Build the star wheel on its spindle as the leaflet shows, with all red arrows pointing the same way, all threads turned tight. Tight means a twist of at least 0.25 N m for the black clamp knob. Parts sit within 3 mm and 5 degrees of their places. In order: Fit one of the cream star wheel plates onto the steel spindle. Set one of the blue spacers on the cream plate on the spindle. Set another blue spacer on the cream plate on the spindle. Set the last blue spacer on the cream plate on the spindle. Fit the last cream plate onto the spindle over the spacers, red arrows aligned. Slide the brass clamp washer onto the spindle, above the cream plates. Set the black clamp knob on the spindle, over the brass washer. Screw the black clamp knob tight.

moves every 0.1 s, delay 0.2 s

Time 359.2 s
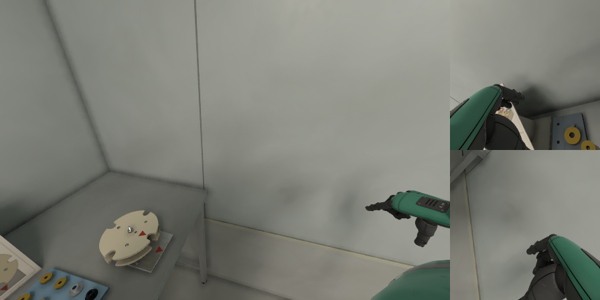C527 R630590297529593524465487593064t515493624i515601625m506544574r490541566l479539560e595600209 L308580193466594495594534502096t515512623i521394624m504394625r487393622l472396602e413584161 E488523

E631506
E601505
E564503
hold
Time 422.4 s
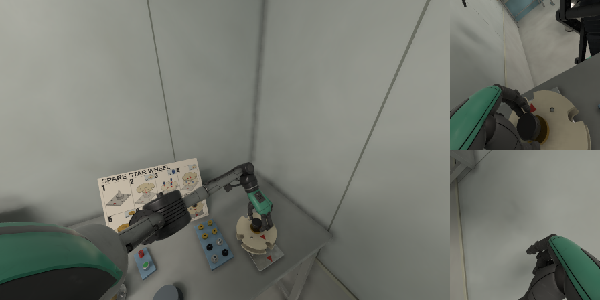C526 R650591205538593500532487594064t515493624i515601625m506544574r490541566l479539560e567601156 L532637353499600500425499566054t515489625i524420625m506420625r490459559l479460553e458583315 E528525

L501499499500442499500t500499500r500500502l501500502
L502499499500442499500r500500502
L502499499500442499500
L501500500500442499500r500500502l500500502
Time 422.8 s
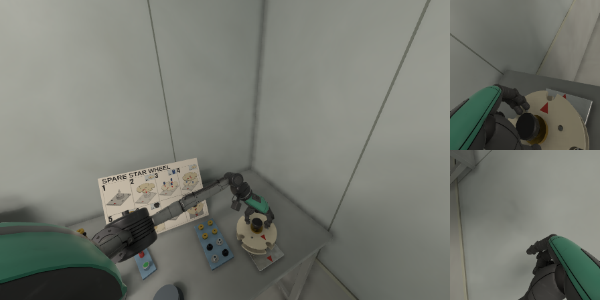C526 R649592205538593500532487594064t515493624i515601625m506544574r490541566l479539560e566601157 L532637353499600500400499493056t515489624i524418625m506418625r490460563l479460557e439591308 E528525

L501499501500442499500r500500502
L502499501500442499500r500500502l500500502
L502499501501442500500
L501500501501442500500r500500501
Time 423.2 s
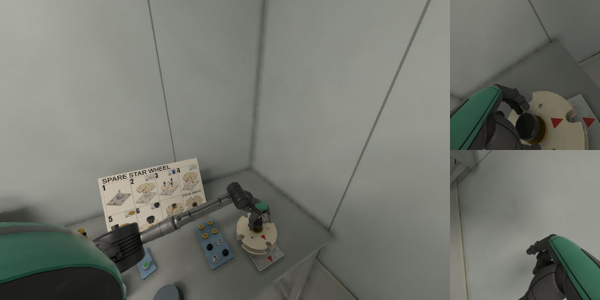C526 R650591205538593500532487594064t515493624i515601625m506544574r490541566l479539560e567601157 L532636353501600499435499424056t515489624i524418625m506418625r490460565l478461559e439597302 E528525

L500500502500442501500
L500501501499442501500e554507492
L500500501499442501500
L499500501500442501500
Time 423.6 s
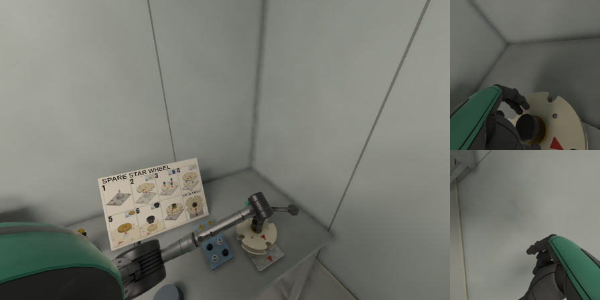C526 R649591205538593500532487594064t515493624i515601625m506544574r490541566l479539560e567601157 L533636354502600499509499400056t515489624i524418625m506418625r490460566l478461559e456603297 E528525

L500500500500444501500
L500500499499450501500
L499499500499456501500e554482486
L499500500499469501500e545486482
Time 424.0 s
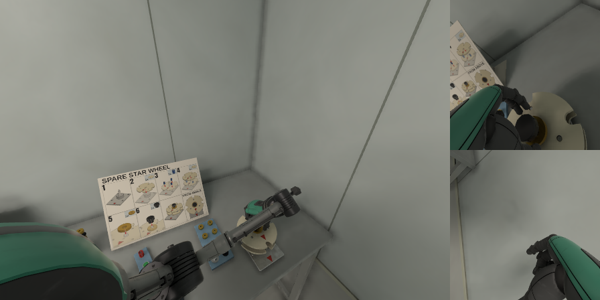C526 R649591205538593500532487594064t515493624i515601625m506544574r490541566l479539560e567601157 L532636354502600501575499434056t515489624i524418625m506418625r490460566l478461559e478599294 E528525

L500502497499485502500
hold
hold
hold
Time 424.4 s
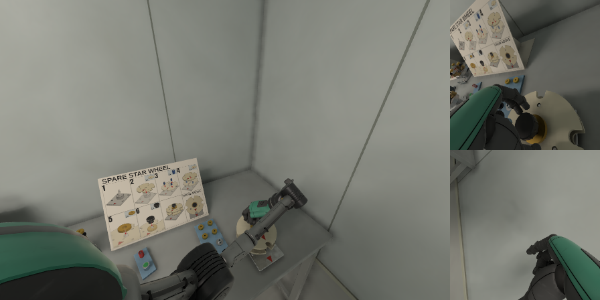C526 R649592205538593500532487594064t515493624i515601625m506544574r490541566l479539560e566601157 L532637354500600500590500457056t515489624i524418625m506418625r490460566l478461559e489596290 E528525

L498500500500501500500t500497500i500503500m500503500
L497499499500503500500t500491500i500509500m500509500
L497500499500505500500t500488500i500512500m500512500
L499499500500509500500t501490499i499505500m500504499r500500499e488507503
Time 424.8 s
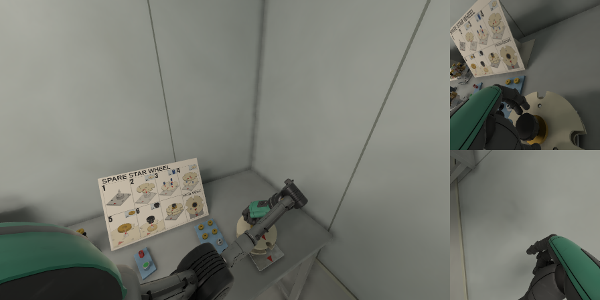C526 R649592205538593500532487594064t515493624i515601625m506544574r490541566l479539560e566601157 L532637354500600500590500455050t515486625i524421625m506421625r490460566l478461559e489597290 E528525

L500499501500524500500t502476494i499510498m500510497r500500497l501500498e468511512
L499500501500541500500t503462486i498516495m500515493e449516515
L498500500500552500500t504459483i498518494m500518493r500500497l501500497
L498500501500555500500t503457482i498520494m499520492r500500497
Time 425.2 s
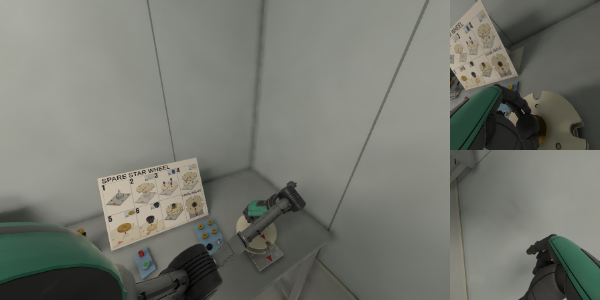C526 R649592205537593500532487594064t515493624i515601625m506544574r490541566l479539560e566601157 L532636354500600500572500430034t516478624i523429625m506428624r490460564l479461558e477601293 E528525

L498499501500555500500t503458482m499520493l501500498
L498499501501555500500t501461484i498518495m500518494r500500497l500500498
L499500501501555500500t500467488i498515496m501515495l500500498
L499499501501554500500t498473492i499512498m501512497r500499497l500500498
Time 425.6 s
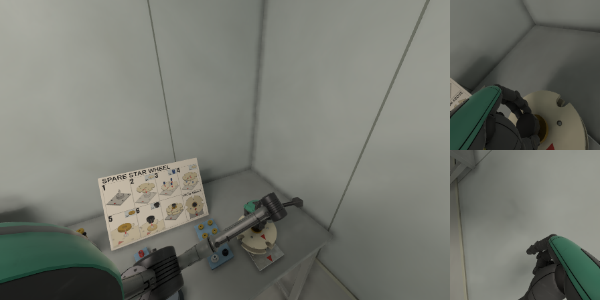C526 R649591205538593500532487594064t515493624i515601625m506544574r490541566l479539560e567601157 L532636354500600500505500400033t518477624i524429625m505429624r490460561l479460555e456605295 E528525

L499499501500554500500t497479494i499509498m500509497r500499497l500499498
L499500501500555500500t497483496i499507499m500508498l500499498
L499500501500555499500t497487497i499505499m500506498r500499498
L499500501500555499500t497488497l500499499
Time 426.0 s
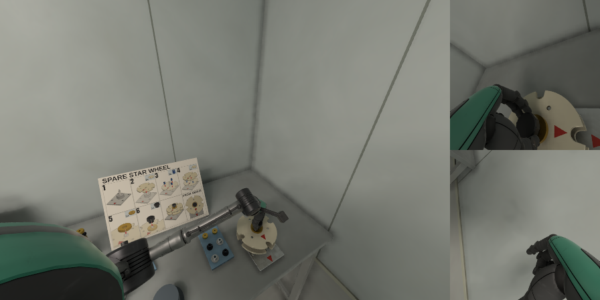C526 R650591205538593500532487594064t515493624i515601625m506544574r490541566l479539560e567601157 L532636353499600500436499423035t517478624i524429625m506428625r490459557l478460552e441600299 E528525

L499500501500554499500t498484496i499507499m500508498r500498499l500499499
L499500501500554500500t499478494i499510498m500511497
L499500501500554500500t501470491i498513497m499515496
L500500501500555500500t501470490i498514496m499515495
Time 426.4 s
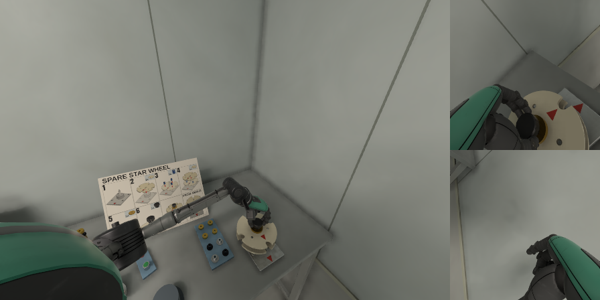C526 R650591205538593500532487594064t515493624i515601625m506544574r490541566l479539560e567601157 L532637353499600500401499487035t516478624i524429625m506428625r490458556l478458551e439592307 E528525

L500500501499555499500
L500500501499555500500t500472491i498513497
L501500500500555500500t500473492i498512497m501513496
L501500500500552500500t500475492i499511497
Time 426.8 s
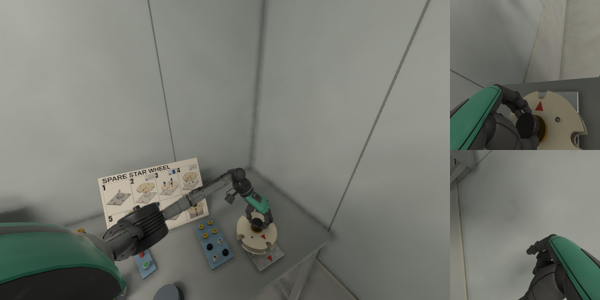C526 R650591205538593500532487594064t515493624i515601625m506544574r490541566l479539560e567601157 L531637354500600500418500558034t516478624i524430625m505428625r490457556l478458551e454585314 E528525

L501499500500534500500t500476494i499510498m500511497
L501499499500515500500t499478494i499509498
Lt499479494i498508498m500510497
Lt499480495i499507498m500509497
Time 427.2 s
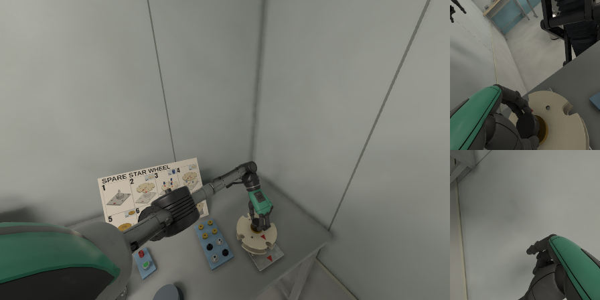C526 R649591205538593500532487594064t515493624i515601625m506544574r490541566l479539560e566601157 L531636354500600500455500589034t516478624i524430625m506428625r490457556l478458551e470577316 E528525

Lt499481495
L501500500500504501500t499490498i500504499m500504499
L501500500500512501500t500499500i500500501m500501500
L501500500500515500500t500501500i500499500m500499500
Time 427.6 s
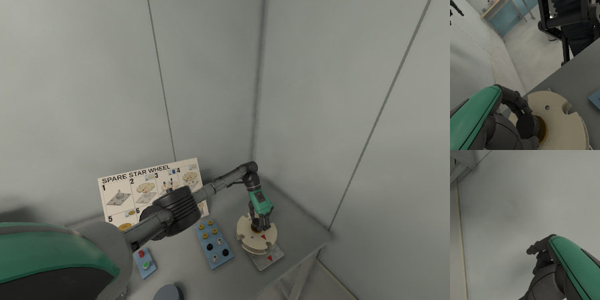C526 R650591205538593500532487594064t515493624i515601625m506544574r490541566l479539560e567601157 L531636354500600500456500590035t516479624i524429625m506428625r490457556l478458551e471576316 E528525

L501500499500511500500t500501500i500498500m500498500
L501501500500497500500t499501500i500498500m500497500
L501500500500476500500t499502500i500497500m500497500e465518503
L499500500500460500500t498508499i500492500m500492500r500500503l501502502
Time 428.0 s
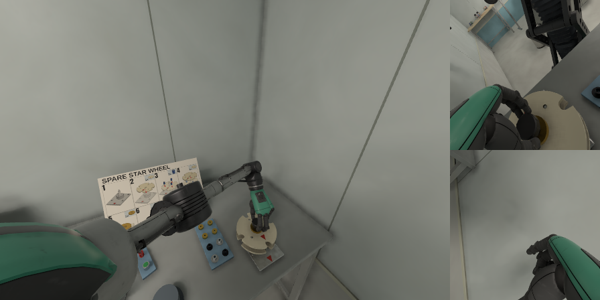C526 R649591205538593500532487594064t515493624i515601625m506544574r490541566l479539560e566601157 L531636354500600500467500594040t517482624i524427625m506426625r490457556l478458551e476573316 E528525

L498499499500450500500t498509499i500492500r500501504l501503503
L499499499500445499500t499506500i500493500r500503504l500502505
L500499499500442499500t499501500r500502505
L500499499500442499500r500500504l500500502
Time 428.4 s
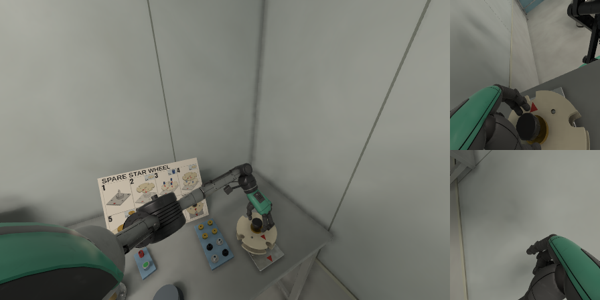C526 R650591205538593500532487594064t515493624i515601625m506544574r490541566l479539560e567601156 L532637353499600500418499557056t515490624i524419625m506419625r490459560l479461554e454584314 E528525

L501499499500443498500r500500504l501500502
L501499499500444498500
L501499500500445499500r500500502
L502499500500445499500l500500502
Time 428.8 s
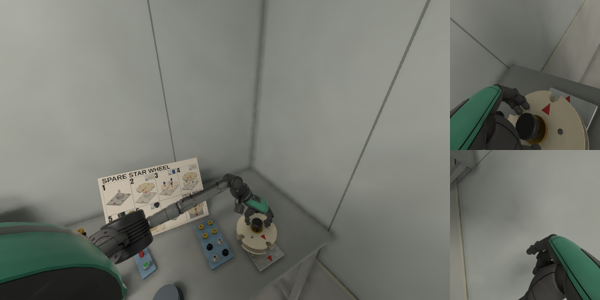C526 R649591205538593500532487594064t515493624i515601625m506544574r490541566l479539560e567601157 L532637353499600500402499482056t515489624i524418625m506418625r490460565l479461557e437591307 E528525

L502500501500444499500
L502500501500443499500
L501500502500442500500
L500500501500442501500e544515488
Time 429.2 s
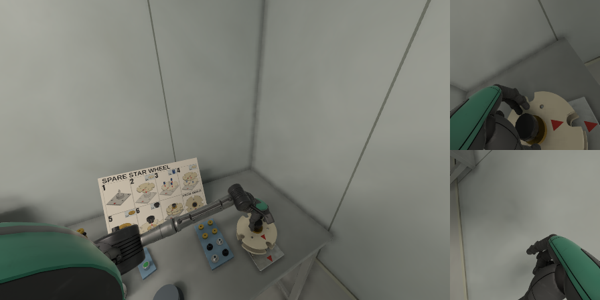C526 R649591205538593500532487594064t515493624i515601625m506544574r490541566l479539560e567601157 L532636353501600499441500419056t515489624i524418625m506418625r490459566l479461559e439598301 E528525

L500500501500441501500
L500500501500441501500
L500501501499442501500
L500501500499443501500e560490496
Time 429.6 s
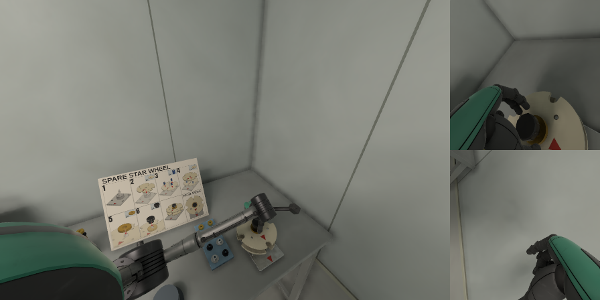C526 R649592205538593500532487594064t515493624i515601625m506544574r490541566l479539560e566601157 L533637354502600500517500401056t515489624i524418625m506418625r490459566l479461559e458603296 E528525

L500500500499448501500
L500499500499454501500e551484494
L499499500499460501500e554486482
L500500498499474501500e540490482
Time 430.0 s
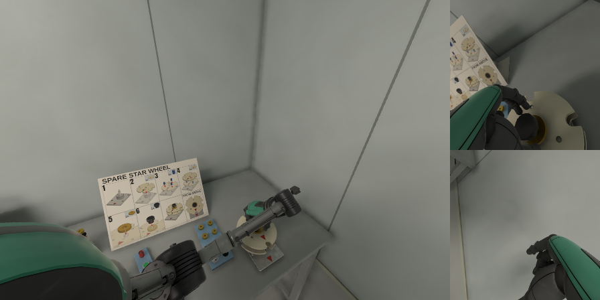C526 R649592205538593500532487594064t515493624i515601625m506544574r490541566l479539560e566601157 L532637355501600501578499437056t515489624i524418625m506418625r490459566l479461559e479599294 E528525

L500501497
L499500499500498501500
L499500500
hold
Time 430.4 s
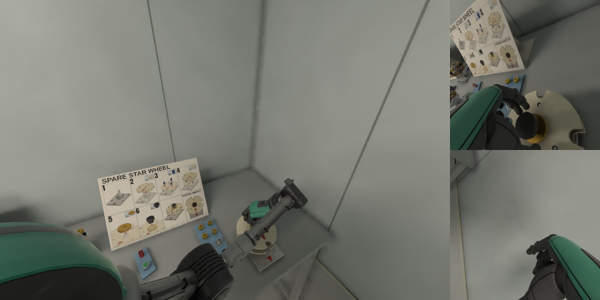C526 R649592205538593500532487594064t515493624i515601625m506544574r490541566l479539560e566601157 L532636354500600500590500457056t515489624i524418625m506418625r490459566l479461559e489596290 E528525

hold
L499500500500502500500t500494500i500505500m501505500
L498500500500503500500t500489500i500511500m501510500
L497500501500505500500t500492501i500508501m500508501
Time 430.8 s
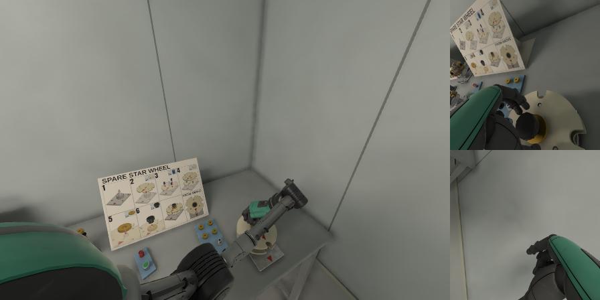C526 R649591205538593500532487594064t515493624i515601625m506544574r490541566l479539560e566601157 L532636354500600500590500456054t515488624i524419625m506419625r490459566l479461559e489596290 E528525

L499499501500509500500t501489499i499505499m500504499r500500499e487505505
L500500501501524500500t502475494i498510498m499509497r500500497l500499498e470512509
L499500501501541500500t504461486i498517495m499516494l501500497
L498500500500552500500t504459483i498518495m499518493r500500497l501499497
